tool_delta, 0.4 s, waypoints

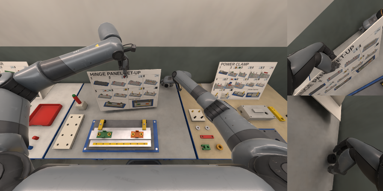R 214 637 621, 14 91 39, -94 0 35, 54, tips 17 12 123, 27 82 125, 6 82 124, -13 40 67. L -105 364 446, 2 96 -28, -4 -28 -96, 0, tips 17 -39 123, 24 -53 125, 6 -51 123, -13 -48 121. Base. Head 0 52. Camera 665, 0 79 61, 100 0 0

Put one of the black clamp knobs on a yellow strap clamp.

R503500507500500500486t500507500i500492500m500492500r500500500 L500500499501501500501t504473487i498519491m500505497r500505497 B499500500
